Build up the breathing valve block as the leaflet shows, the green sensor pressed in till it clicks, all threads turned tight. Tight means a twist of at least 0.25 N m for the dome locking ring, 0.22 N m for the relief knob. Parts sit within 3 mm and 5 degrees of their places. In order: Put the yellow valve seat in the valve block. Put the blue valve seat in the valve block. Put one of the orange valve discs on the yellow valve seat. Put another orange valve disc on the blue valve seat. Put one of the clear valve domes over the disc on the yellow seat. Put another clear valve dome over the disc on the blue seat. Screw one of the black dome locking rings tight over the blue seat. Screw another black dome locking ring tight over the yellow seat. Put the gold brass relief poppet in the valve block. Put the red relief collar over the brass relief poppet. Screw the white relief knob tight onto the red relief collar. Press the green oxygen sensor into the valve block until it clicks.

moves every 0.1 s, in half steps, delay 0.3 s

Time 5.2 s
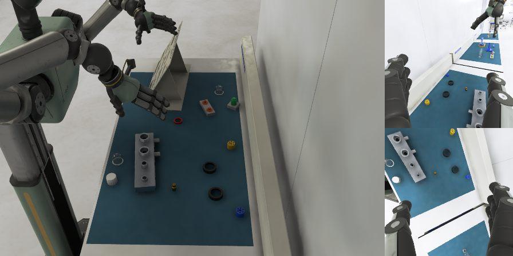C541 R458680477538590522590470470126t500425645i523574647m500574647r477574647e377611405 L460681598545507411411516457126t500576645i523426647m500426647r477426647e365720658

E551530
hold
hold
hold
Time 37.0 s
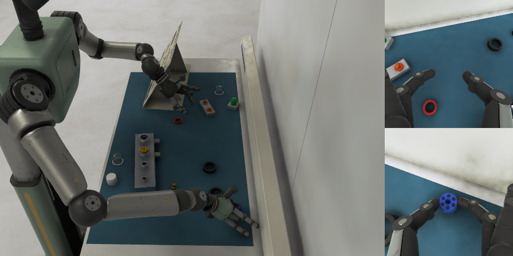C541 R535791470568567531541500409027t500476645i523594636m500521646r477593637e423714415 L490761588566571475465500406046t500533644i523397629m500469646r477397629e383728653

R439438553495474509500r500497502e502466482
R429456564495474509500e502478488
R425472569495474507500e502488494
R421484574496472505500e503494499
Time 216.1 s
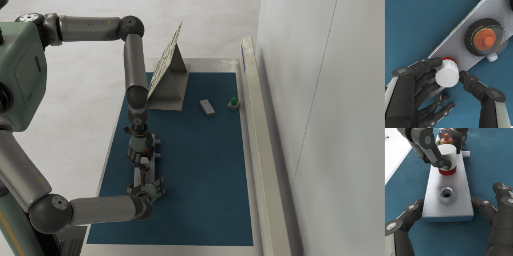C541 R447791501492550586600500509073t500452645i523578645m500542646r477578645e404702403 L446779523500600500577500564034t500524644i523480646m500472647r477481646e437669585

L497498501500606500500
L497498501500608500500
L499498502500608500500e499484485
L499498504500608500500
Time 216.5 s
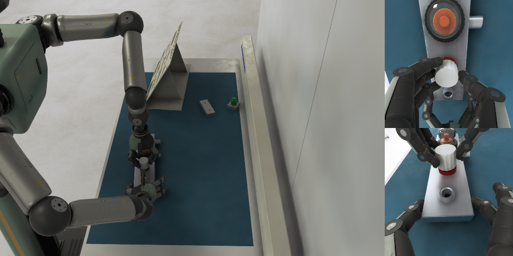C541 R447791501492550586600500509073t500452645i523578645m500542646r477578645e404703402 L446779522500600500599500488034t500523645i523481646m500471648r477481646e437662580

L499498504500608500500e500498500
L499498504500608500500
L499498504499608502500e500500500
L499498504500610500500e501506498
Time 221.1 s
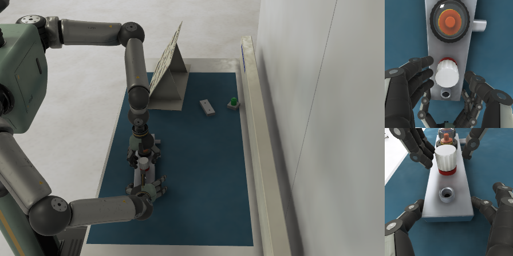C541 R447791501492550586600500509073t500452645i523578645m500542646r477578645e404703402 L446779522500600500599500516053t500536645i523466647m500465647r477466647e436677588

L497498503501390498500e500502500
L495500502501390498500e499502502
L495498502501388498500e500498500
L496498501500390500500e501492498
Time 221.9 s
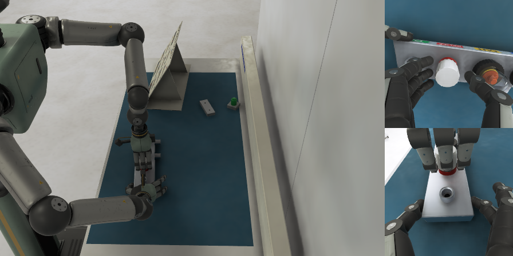C541 R447791501492550586600500509073t500452645i523578645m500542646r477578645e404703402 L446779523500600500476500597053t500536645i523466647m500465647r477466647e436677588

L497498501
Lt500498500i500502500m500502500r500502500
Lt500495500i500505500m500505500r500505500
Lt500491500i500509500m500509500r500509500
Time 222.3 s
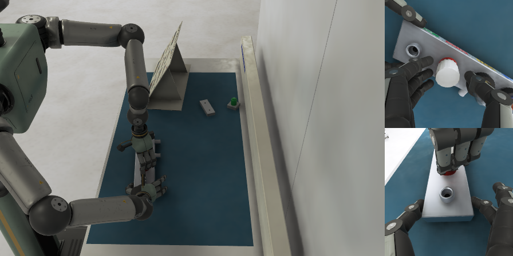C541 R447791501492550586600500509073t500452645i523578645m500542646r477578645e404703403 L445779523500600500449500586053t500536645i523466647m500465647r477466647e436679589

Lt500489500i500511500m500511500r500511500
Lt500488500i500510500m500511500r500507500
Lt500499499i500499499m500501499r500499499
Lt500497498i500498499m500502498r500499499
Lt500493497i500500499m500505498r500501499
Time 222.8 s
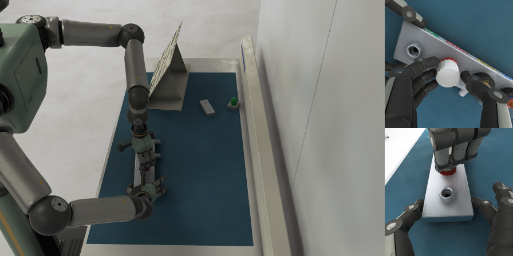C541 R447791501492550586600500509073t500452645i523578645m500542646r477578645e404703403 L445779523500600500450500586037t500527645i523476647m500473647r477476647e436679589

L497498501500508500500
L499498502500546500500t500491497i500505499m500509498r500505499
L499498502500586500500t500492498e504476489
L499498502498606499500m500510498
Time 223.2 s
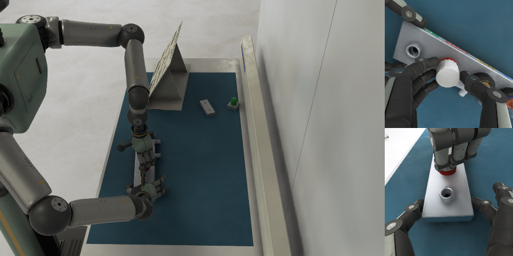C541 R447791501492550586600500509073t500452645i523578645m500542646r477578645e404703403 L445779523500600500450500587036t500526644i523476646m500472647r477476646e436679589

L501496503498608499500t500492498r500502500
L501496503499608502500i500501500e503466486
L500498500502608501500i500501500m500511498
L500498500500610500500t500492498m500512498r500501500
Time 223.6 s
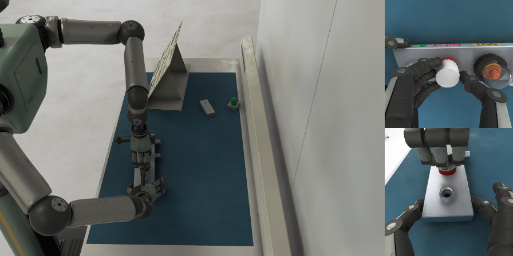C541 R447791501492550586600500509073t500452645i523578645m500542646r477578645e404703402 L446779523500600500512500599035t500525644i523480645m500472647r477480645e436675588

L500496500499610502500
L500498500500610500500e502468482
L499498502500610500500
L499498502500610500500
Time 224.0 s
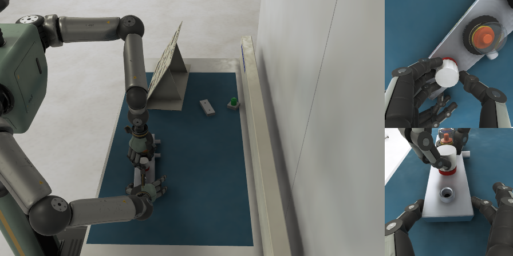C541 R447791501492550586600500509073t500452645i523578645m500542646r477578645e404703403 L446779523500600500580500559035t500524644i523481645m500471647r477482645e437668584

L499498502500610500500e498466476
L499498502500610500500
L497498501500608500500t500492498i500501500m500514497r500502500e498484487
L497498501499610502500e500498494
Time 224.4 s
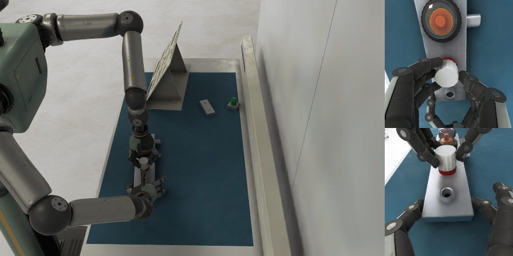C541 R447791501492550586600500509073t500452645i523578645m500542646r477578645e404703403 L446779522500600500598500481035t500524644i523481645m500471647r477482645e437662580

L499498504499610502500e501504498
L499498504500610500500e499496496
L499498504498610499500e499500496
L499498502498610499500e500502500
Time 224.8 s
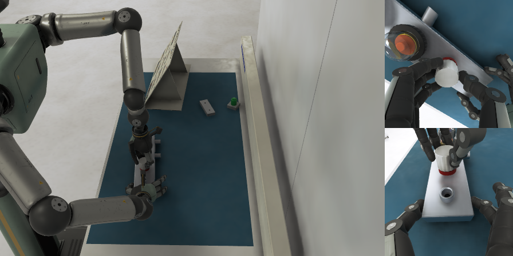C541 R447791501492550586600500509073t500452645i523578645m500542646r477578645e404703403 L446779522499600500553501415035t500524644i523482645m500472647r477483645e436658576

L499498502500608500500e500498500
L499498504500608500500e501502504
L499498504500610500500
L499498504500610500500
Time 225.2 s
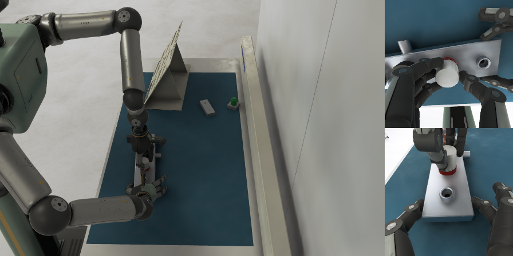C541 R447791501492550586600500509073t500452645i523578645m500542646r477578645e404703403 L445779522500600500475500403035t500524645i523482645m500472647r477483645e436657576

L499498502500604500500m500511497
L499498502500564500500
L499498502498524499500
hold
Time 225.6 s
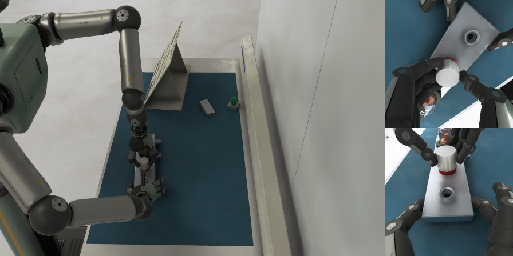C541 R447791501493550586600500509073t500452645i523578645m500542646r477578645e404703403 L445779522500600500412500452035t500525645i523482645m500473647r477483645e436655574

hold
Lt500493498m500508498r500499500
Lt500498499m500503499r500499500
Lt500501500m500499500
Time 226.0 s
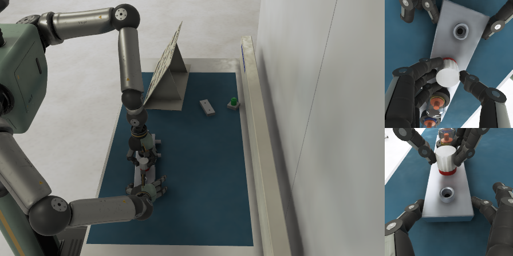C541 R447791501493550586600500508073t500452645i523578645m500542646r477578645e404703403 L445779522500600500404500470035t500525645i523482645m500473647r477483645e436652572

Li500499500
Li500498500m500499500r500499500
Lt500501500m500499500r500498500
Lt500502500i500496500m500497500r500496500
Lt500507500i500491501m500494500r500491501
Lt500511499i500488501m500493499r500487501
Lt500507500i500489501m500496499r500488501
Lt500503500
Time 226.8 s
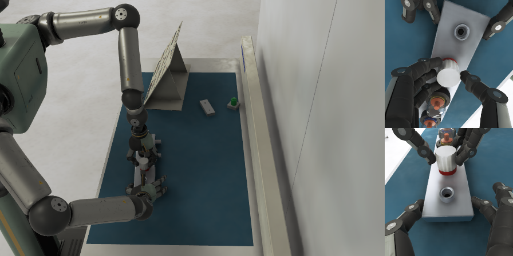C541 R447791501493550586600500508073t500452645i523578645m500542646r477578645e404703402 L445779522500600500405500470040t500528645i523480645m500471647r477481645e436652572

Lm500501500
L497498503500492500500
L497498501500454500500
L498498499500412500500
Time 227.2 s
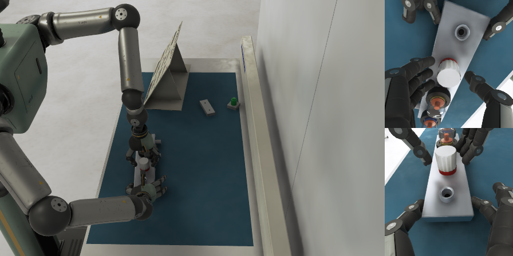C541 R447791501493550586600500508073t500452645i523578645m500542646r477578645e403703402 L445779522500600500405500470053t500536645i523468646m500465647r477468646e436652572

L499498502500392500500
L499498502501388498500
L499500502501386498500
L499500502500388500500
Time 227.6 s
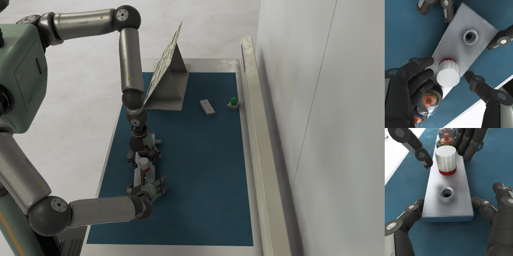C541 R447791501493550586600500508073t500452645i523578645m500542646r477578645e404703402 L445779522500600500420500440052t500536645i523467646m500466647r477467646e436655575

L499498502500388500500
L499498502501390498500
L499500504501390498500
L499500504501390498500
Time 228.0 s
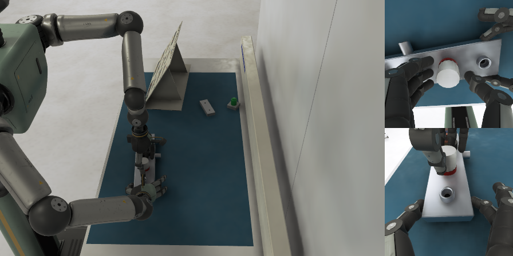C541 R447791501493550586600500508073t500452645i523578645m500542646r477578645e404703402 L446779522500600500492500400052t500536645i523467646m500466647r477467646e437663581

L499498504501388498500e498526512
L499498504501386498500
L497500503500388500500
L496500505500390500500
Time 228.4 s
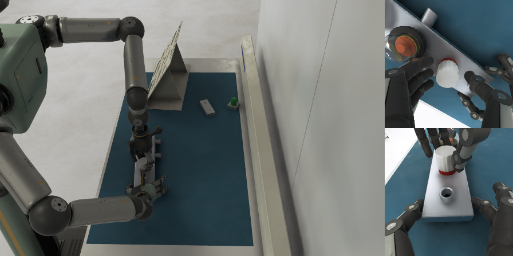C541 R447791501493550586600500509073t500452645i523578645m500542646r477578645e404703402 L446779522500600500568500427052t500536645i523467646m500466647r477467647e437671585

L496498505501388498500
L497498503501388498500e499504502
L497500503500388500500e501498498
L497498501501386498500e501496498
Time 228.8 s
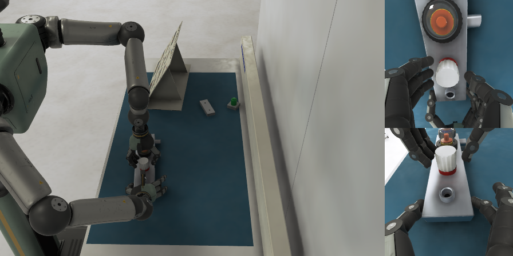C541 R447791501492550586600500509073t500452645i523578645m500542646r477578645e404703403 L446779522500600500600500502052t500536645i523467646m500466647r477467646e436677588

L495498502501388498500e499502502
L495498502500390500500e499504502
L495498502500388500500e499500502
L496498501501388498500e500498500
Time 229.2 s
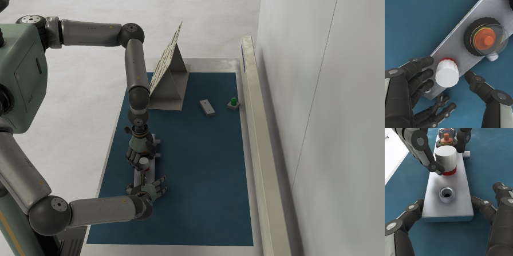C541 R447791501492550586600500509073t500452645i523578645m500542646r477578645e404703402 L446779523500600500564500576052t500536645i523467646m500466647r477467646e436678588

L496498501501388498500e501494498
L496500501500394500500
L497498501500436500500
L497500503500476500500
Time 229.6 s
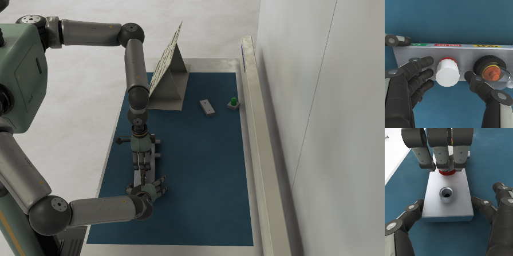C541 R447791501492550586600500509073t500452645i523578645m500542646r477578645e404703402 L446779523500600500487500599052t500536645i523467646m500466647r477467646e436678588

hold
hold
Lt500498500i500501500m500502500r500502500
Lt500495500i500505500m500505500r500505500
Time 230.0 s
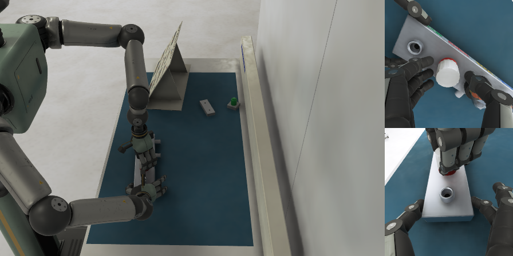C541 R447791501492550586600500509073t500452645i523578645m500542646r477578645e404703402 L445779523500600500440500580052t500536645i523467646m500466647r477467646e436679589

Lt500492500i500508500m500509500r500508500
Lt500489500i500510500m500511500r500510500
Lt500488500i500510500m500511500r500510500
Lt500496499i500499500m500502499r500500499
Lt500489496i500502499m500507497r500502498
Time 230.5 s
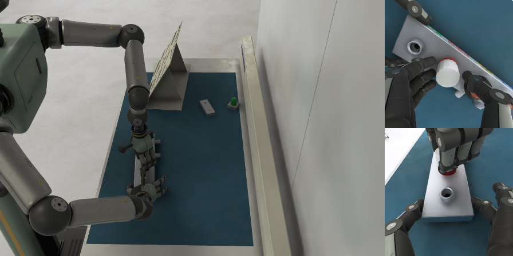C541 R447791501492550586600500509073t500452645i523578645m500542646r477578645e404703402 L445779523500600500440500580042t500531645i523472646m500471647r477472647e436679589

Lt500480491i500506497m500513495r500506497
L497498501500508500500t500479491i500509497m500515495r500508497
Rt500536492i500499500m500447481r500499500 L500496500500548500500t500477491i500510498m500520495r500511498
L500496500498590499500m500522495e505474487
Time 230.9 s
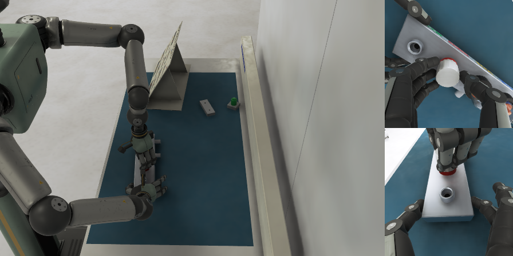C541 R447791501492550586600500509073t500452645i523578645m500542646r477578645e404703403 L445779523500600500440500580035t500525644i523477646m500472647r477478645e436679589

L500496500498610499500i500507498m500523494
L500496500499616502500t500478491m500523494r500505499
L500498500499614502500i500506498e504468482
L500496500500614500500
